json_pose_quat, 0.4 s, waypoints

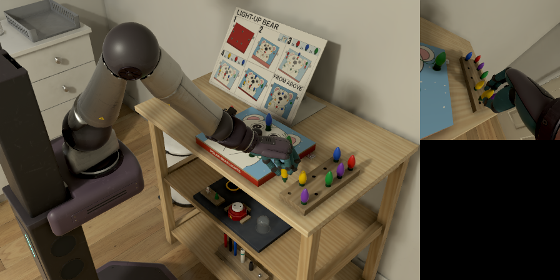R 448 -294 93, 23 -22 -95, 75 -58 32, 14, tips 15 30 124, 24 59 125, 6 58 125, -10 40 63, -21 40 57. Base. Camera -244 -885 876, 48 64 -60, 77 -63 -5
{"arm": {"position": [0.448, -0.294, 0.093], "rotation": [0.151, 0.887, 0.432, 0.057], "gripper": 0.014, "thumb": [0.015, 0.030, 0.124], "index": [0.024, 0.059, 0.125], "middle": [0.006, 0.058, 0.125], "ring": [-0.010, 0.040, 0.063], "little": [-0.021, 0.040, 0.057]}, "base": [0.000, 0.000, 0.000]}

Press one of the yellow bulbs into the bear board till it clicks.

{"arm": {"position": [0.457, -0.169, 0.109], "rotation": [0.130, 0.854, 0.502, 0.055], "gripper": 0.000, "thumb": [0.016, 0.047, 0.119], "index": [0.022, 0.050, 0.123], "middle": [0.005, 0.050, 0.121], "ring": [-0.010, 0.040, 0.059], "little": [-0.021, 0.040, 0.054]}}
